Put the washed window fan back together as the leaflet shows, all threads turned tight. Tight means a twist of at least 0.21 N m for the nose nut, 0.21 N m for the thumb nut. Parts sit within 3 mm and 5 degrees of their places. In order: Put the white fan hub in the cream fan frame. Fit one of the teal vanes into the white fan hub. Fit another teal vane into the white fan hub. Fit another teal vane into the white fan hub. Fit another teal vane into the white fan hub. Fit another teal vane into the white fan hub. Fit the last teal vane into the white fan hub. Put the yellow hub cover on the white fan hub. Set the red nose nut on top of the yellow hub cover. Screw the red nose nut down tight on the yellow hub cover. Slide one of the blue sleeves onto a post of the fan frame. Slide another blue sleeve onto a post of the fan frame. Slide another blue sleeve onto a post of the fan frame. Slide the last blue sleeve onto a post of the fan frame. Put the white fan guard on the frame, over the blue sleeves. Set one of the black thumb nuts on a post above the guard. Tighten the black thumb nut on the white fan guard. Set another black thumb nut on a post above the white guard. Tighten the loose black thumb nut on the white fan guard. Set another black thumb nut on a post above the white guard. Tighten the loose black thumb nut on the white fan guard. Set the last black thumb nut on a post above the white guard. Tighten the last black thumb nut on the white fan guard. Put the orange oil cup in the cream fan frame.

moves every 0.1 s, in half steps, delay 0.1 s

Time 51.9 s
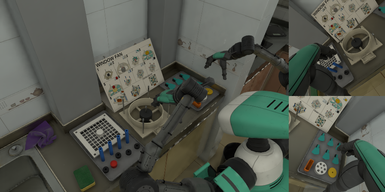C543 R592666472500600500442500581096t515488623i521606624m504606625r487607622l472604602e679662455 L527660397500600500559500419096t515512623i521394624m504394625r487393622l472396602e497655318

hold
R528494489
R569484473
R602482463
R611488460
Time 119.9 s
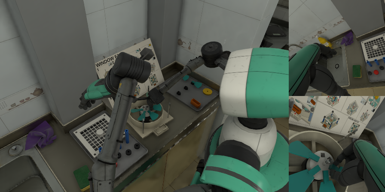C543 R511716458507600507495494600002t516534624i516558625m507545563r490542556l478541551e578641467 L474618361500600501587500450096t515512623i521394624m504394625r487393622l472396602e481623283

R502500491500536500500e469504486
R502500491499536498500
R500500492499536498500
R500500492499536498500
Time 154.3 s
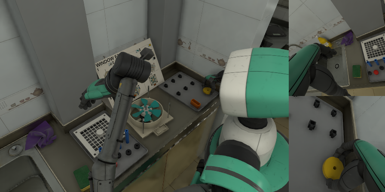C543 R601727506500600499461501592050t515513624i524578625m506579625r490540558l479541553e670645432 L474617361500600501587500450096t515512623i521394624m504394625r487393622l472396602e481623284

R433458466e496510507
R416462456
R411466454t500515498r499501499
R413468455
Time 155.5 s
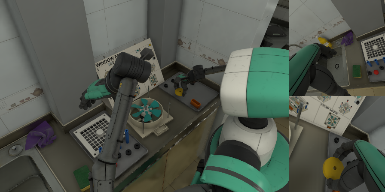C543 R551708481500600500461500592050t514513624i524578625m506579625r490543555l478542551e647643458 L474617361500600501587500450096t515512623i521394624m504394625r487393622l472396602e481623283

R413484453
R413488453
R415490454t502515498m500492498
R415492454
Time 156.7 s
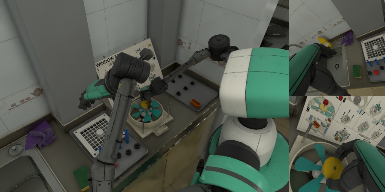C543 R504707457500600499461501592050t515513624i524578625m506578625r490543555l478542551e587632470 L474618361500600501587500450096t515512623i521394624m504394625r487393622l472396602e481623283

hold
hold
R498502501504500501500
R496504501508500500500
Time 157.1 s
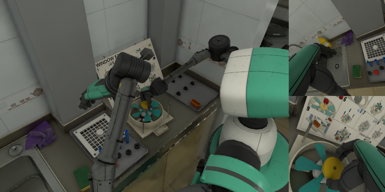C543 R504707457500600501461499592050t515513624i524578625m506578625r490543555l478542551e587633470 L474618361500600501587500450096t515512623i521394624m504394625r487393622l472396602e481623283

R498508501
R500508500
R500510500e493498498
R499512498
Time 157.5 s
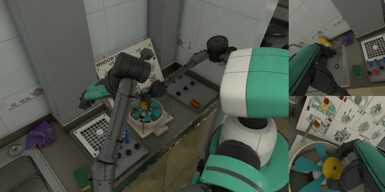C543 R504709457500600503461497592050t515513624i524578625m506578625r490543555l478542551e585633469 L474618361500600501587500450096t515512623i521394624m504394625r487393622l472396602e481623283

hold
hold
hold
R502508499
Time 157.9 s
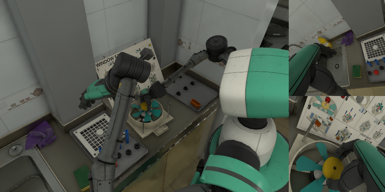C543 R504710457500600503461497592050t515513624i524578625m506578625r490543555l478542551e585633469 L474618361500600501587500450096t515512623i521394624m504394625r487393622l472396602e481623284

R500518500
R500522500
R500518500t500511499i499494500m500494499
R500510500t500504500i500498500m500498500
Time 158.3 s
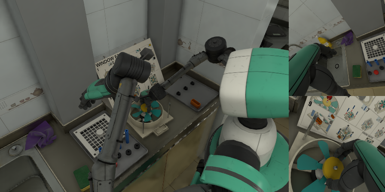C543 R504714457500600503461497592050t515513624i524578625m506579625r490543555l478542551e584635469 L474618361500600501587500450096t515512623i521394624m504394625r487393622l472396602e481623284

Rt500499500i500501500m500501500
R502500499t500499500i500501500m500501500
Rt500498500i500502500m500502500
Rt500497500i500502500m500502500
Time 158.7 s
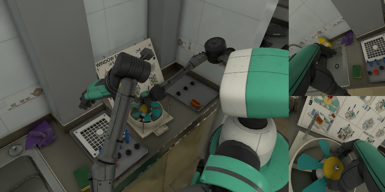C543 R504715457500600503461497592053t515512624i524580626m506581625r490543555l478542551e584635469 L474618361500600501587500450096t515512623i521394624m504394625r487393622l472396602e481623284

Rt500494500i500507500m500506500r500499501l500499501
Rt500492500m500506500r500499502l500500503
Rt500491500r500499505l500499504
Rt500490500m500504500r500499504
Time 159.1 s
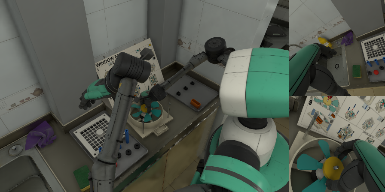C543 R504715458500600503461497592059t515511624i524586626m506585625r490542557l478541553e584635469 L474618361500600501587500450096t515512623i521394624m504394625r487393622l472396602e481623284

Rt500490500r500498506l501498505
Rt500490500r500499505l501498503
Rt500489499m500504500r500499505l501499503
Rt500488499m500503501r500500502
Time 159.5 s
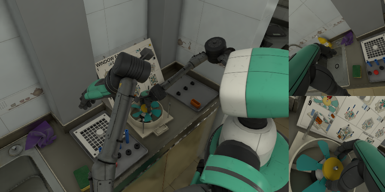C543 R504714458500600503461497592063t515509625i524587626m506587625r490540565l479539558e584635469 L474618361500600501587500450096t515512623i521394624m504394625r487393622l472396602e481623284

Rr500500501l500500501
Rt501488499l500500501
Rt501487499
hold
Rt501486499
R500500494t501486498
R500484494m501500500
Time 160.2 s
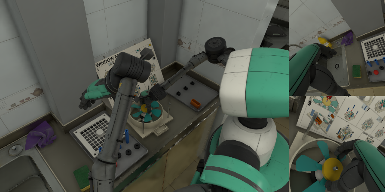C543 R504714458500600503461497592064t515508625i524587626m506589626r490540566l479539560e584635469 L474618361500600501587500450096t515512623i521394624m504394625r487393622l472396602e481623284

R499464490500496500500t500494499i499498500m500498500
R489442472500488500500t499511501i499492500m500491500e499474498
R476430449500480500500t500515501i500489500m500488500e485466492
R466432429500474500500t500513501i500496500m500493500e471468488
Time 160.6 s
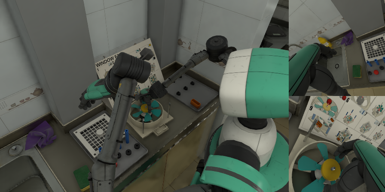C543 R502706453500600503456497590062t515505624i523582626m506583626r490540566l479539560e584630469 L474618361500600501587500450096t515512623i521394624m504394625r487393622l472396602e481623283

R461440418498474501500t500510500i500496500m500495500e459470481
R460462414498474499500t500502500i500497500m500497499
R458476415498474501500i500498500
R460500408498474501500t500502500i500499500m500499500
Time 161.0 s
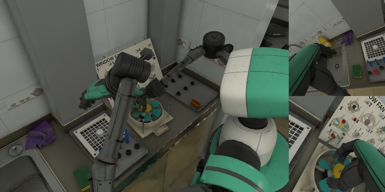C543 R494695439499600502442498581045t515516625i524577626m506577626r490540566l479539560e577626466 L474617361500600501587500450096t515512623i521394624m504394625r487393622l472396602e481623283

R456506403498474501500t500506500i500497500m500498500l500500499e432502462
R454512401498474501500t500502500i500500499m500500501l501500500e430502456
R454516401498474501500t500501500i500501500e434508453
R455516401498474501500m500501500e437512450
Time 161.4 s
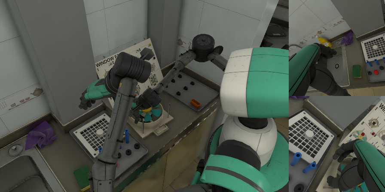C543 R484697416500600501426499567041t515518625i524575625m506575626r490540566l479539559e559627456 L474618361500600501587500450096t515512623i521394624m504394625r487393622l472396602e481623283

R456514403498474501500e440512447
R456516403498474501500e443516444
R455518405498474501500e450516444
R458526410498474501500
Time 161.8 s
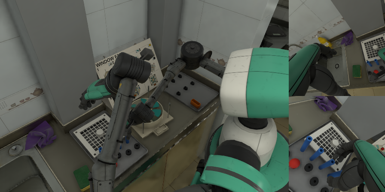C543 R474700395500600501414500551043t515518625i524576626m506576625r490540566l479539559e547630444 L474617361500600501587500450096t515512623i521394624m504394625r487393622l472396602e481623283

R464540421498474501500
R477562451498474501500
R489578478499476502500e493538490
R499564496499484502500
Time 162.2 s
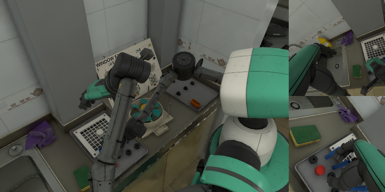C543 R467711381501600500406501534043t515518625i524576626m506576625r490540566l479539559e541637436 L474618360500600501587500450096t515512623i521394624m504394625r487393622l472396602e481623283

R502540501
R501518504
hold
hold
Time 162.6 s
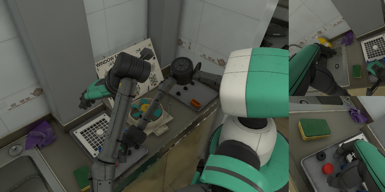C543 R467719381500600500404500529043t515518625i524576626m506576625r490540566l479539559e541640436 L474617361500600501587500450096t515512623i521394624m504394625r487393622l472396602e481623283

L500500500
R501502502
R495514504
R490530507
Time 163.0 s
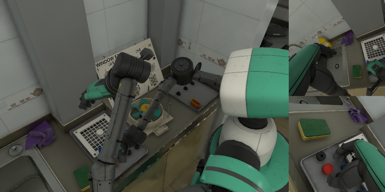C543 R467719381500600500404500529043t515518625i524576626m506576625r490540566l479539559e542640436 L474618361500600501587500450096t515512623i521394624m504394625r487393622l472396602e481623283

R493542504
R499544502
R501538502
R498526501e498510492
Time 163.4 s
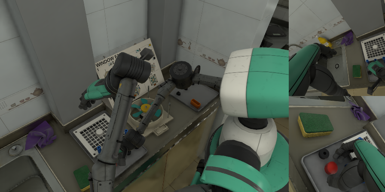C543 R466726382500600500404500529042t515518625i524576626m507575625r490540566l479539559e541645435 L474618361500600501587500450096t515512623i521394624m504394625r487393622l472396602e481623283

R500514500
hold
Rm500501500
Rt500503500i500497500m500497500
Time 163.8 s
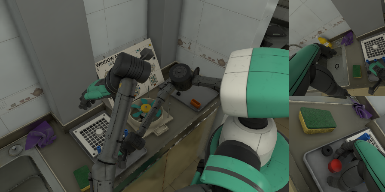C543 R465730382500600500404500529043t515518625i524576626m507575625r490540566l479539559e541647434 L474618361500600501587500450096t515512623i521394624m504394625r487393622l472396602e481623283

Rt500506500i500494500m500495500
Rm500495500
Rt500505500i500494500m500495500
R500500500t500505500i500494500m500495500
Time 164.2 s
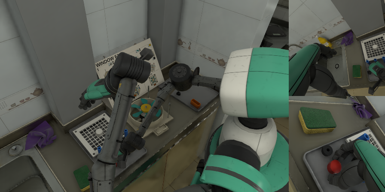C543 R465730382500600500404500529031t515524625i524570626m507570625r490540566l479539559e541647434 L474618361500600501587500450096t515512623i521394624m504394625r487393622l472396602e481623283

Ri500494500m500495500
Rt500500499i500494500m500495500
Rt500505499i500498499m500498499
Rt501512497i499497498m500497498r500500498l500500498
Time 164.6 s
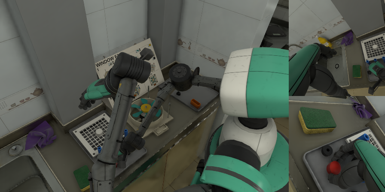C543 R465730382500600500404500529027t515523625i524565626m507566626r490540566l479539559e541647434 L474618361500600501587500450096t515512623i521394624m504394625r487393622l472396602e481623283

Rt502518496i499495498m499496498r500500497
Rm499494498l500500497
Rt501514496i499493498r500500497
Rt501513497i499492498r500500497l501501497
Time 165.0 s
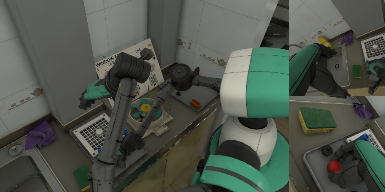C543 R465730382500600500404500529024t515527624i524567625m506567625r490540563l479539557e541647434 L474618361500600501587500450096t515512623i521394624m504394625r487393622l472396602e481623283

Rr500500497
hold
R500496500r500501497l500500498
R500484500
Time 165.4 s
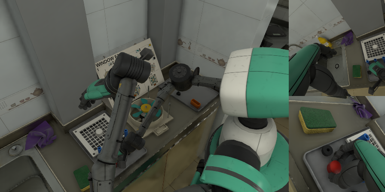C543 R465730382500600500404500529024t515527624i524566625m506567625r490540560l479540554e541647434 L474618361500600501587500450096t515512623i521394624m504394625r487393622l472396602e481623283

R500468500500498500500
R502450506500486500500r499501498l500501498
R505436511500472500500e520454538
R514420527500464500500e533440553
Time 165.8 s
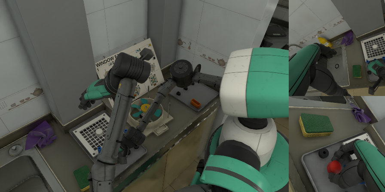C543 R466720383500600500402500519024t515527624i524566625m506567625r490541557l479541551e543641438 L473618361500600501587500450096t515512623i521394624m504394625r487393622l472396602e481623283

R521414544500462500500r500502499l500501499e546438563
R523426549500462500500e552448562
R523446547500464500500e552464553
R526468553498464501500e555476550
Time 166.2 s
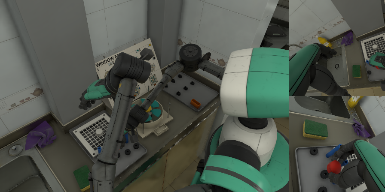C543 R470706391500600500400500495024t515527624i524566625m506567625r490543556l478542551e550631448 L474618361500600501587500450096t515512623i521394624m504394625r487393622l472396602e481623283

R532486564498464501500
R538494576500464500500
R542498583500464500500
R539498582500462500500
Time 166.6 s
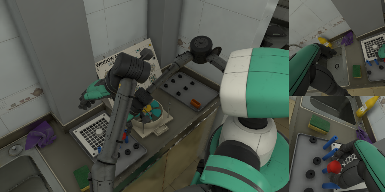C543 R478703407500600500406500466024t515527624i524566625m506567625r490543556l478542551e567628461 L474618361500600501587500450096t515512623i521394624m504394625r487393622l472396602e481623283

R536498579500462500500
R536496577500464500500
R538498576502464499500e557522524
R538498576502462501500e549524519
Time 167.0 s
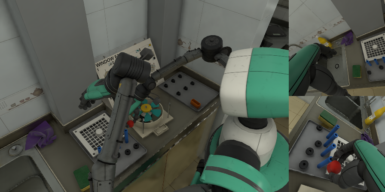C543 R487703424500600500418500443024t515527624i524566625m506567625r490543556l478542551e581632468 L474618361500600501587500450096t515512623i521394624m504394625r487393622l472396602e481623283

R538498576500462500500e539524513
R539500582500462500500
R540498584500462500500
R540500578502462499500
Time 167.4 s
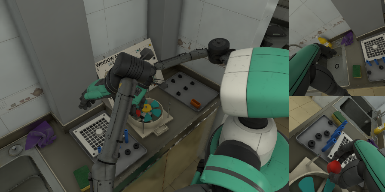C543 R495703441500600499437499423024t515527624i524566625m506567625r490543556l478542551e589638470 L474618361500600501587500450096t515512623i521394624m504394625r487393622l472396602e481623283

R534498571502464499500
R533500569502464499500e500504500
R532504565500466500500e496502499
R521516544500478500500
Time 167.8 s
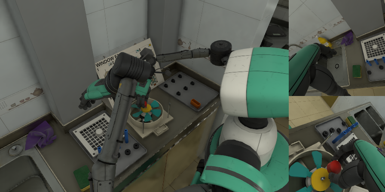C543 R503703456500600499459499409024t515527624i524566625m506567625r490543556l478542551e591639471 L474618361500600501587500450096t515512623i521394624m504394625r487393622l472396602e481623283

R507528517
R500520500502498499500
R499506498
hold
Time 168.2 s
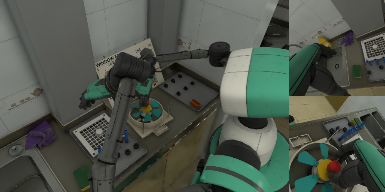C543 R504707458500600499462499407024t515527624i524566625m506567625r490543556l478542551e590641470 L474618361500600501587500450096t515512623i521394624m504394625r487393622l472396602e481623283

hold
R501502498
R503506497
R501510498
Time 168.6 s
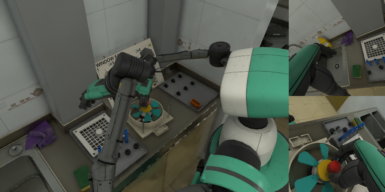C543 R504707457500600500462500407024t515527624i524566625m506567625r490543556l478542551e590641470 L474618361500600501587500450096t515512623i521394624m504394625r487393622l472396602e481623283

R499510498
R499510498
R502510499
hold
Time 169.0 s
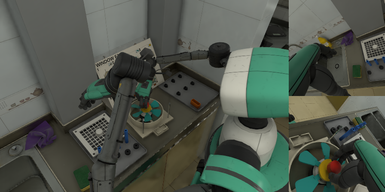C543 R504709457500600500462500407024t515527624i524566625m506567625r490543556l478542551e590642470 L474618361500600501587500450096t515512623i521394624m504394625r487393622l472396602e481623283

R500502500
R500500500
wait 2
R500506500
R500512500
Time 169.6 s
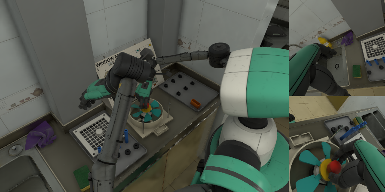C543 R504710457500600500462500407024t515527624i524566625m506567625r490543556l478542551e589642470 L474618361500600501587500450096t515512623i521394624m504394625r487393622l472396602e481623283

R502510499
R502504499500508500500
R502504499500544500500
R502504501499582498500e566482511
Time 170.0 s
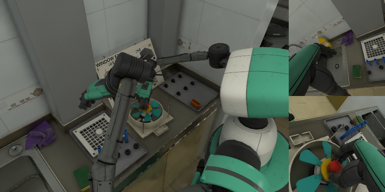C543 R504711457500600500457500410024t515527624i524566625m506566625r490543556l478542551e593643471 L474618361500600501587500450096t515512623i521394624m504394625r487393622l472396602e481623283

R502502501499594498500
R502502501500588500500i498492498m501494498e554470505
R502502499500582500500
R502502499500574500500
